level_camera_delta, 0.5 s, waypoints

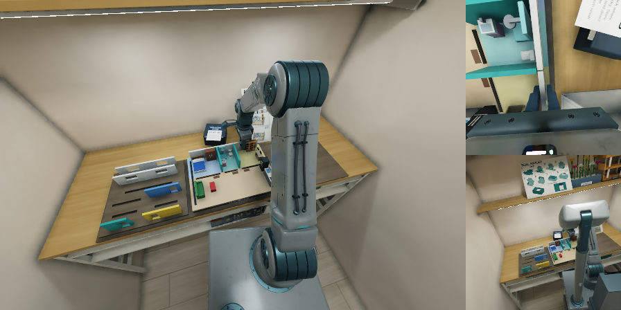R 50 579 563, 0 100 -1, -26 1 97, 14. Base. Camera 644, 0 76 65, 100 0 0

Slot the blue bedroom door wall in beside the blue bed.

R462410472500500500500
